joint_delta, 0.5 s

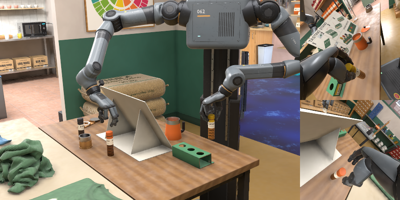R joints 24 86 -57 90 133 -45 -90, 430 -427 964, 0 -1 -100, 34 94 -1, 54, tips 17 12 124, 27 82 125, 6 82 124, -13 40 67. L joints -7 44 -66 131 20 -53 -17, 220 1 945, 1 1 -100, -11 99 1, 21, tips 16 -27 123, 25 -65 125, 6 -64 124, -13 -41 57. Torso joints 874. Base. Camera 1749 239 1459, -91 -32 -26, -32 95 -3

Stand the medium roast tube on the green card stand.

R501499500499500499500501t500499500i500500500m500500500r500500500 L544477567585524379593485t503474491i499516495m500512495r500500500 B500500500
